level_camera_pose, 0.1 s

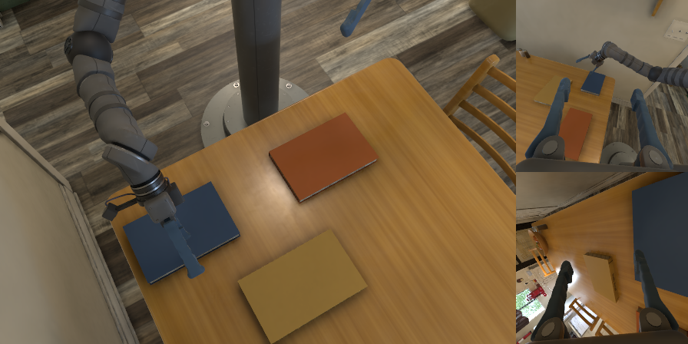R -168 923 231, 34 76 -56, -35 65 68, 124. L 96 623 606, -71 40 -58, -63 0 77, 124. Camera 1806, -2 91 41, 100 3 0
R458731308534576444465565568124 L524656401429540442437500577124

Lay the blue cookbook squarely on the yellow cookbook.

R460732307530579447462561569124 L524656401429540442437500578124
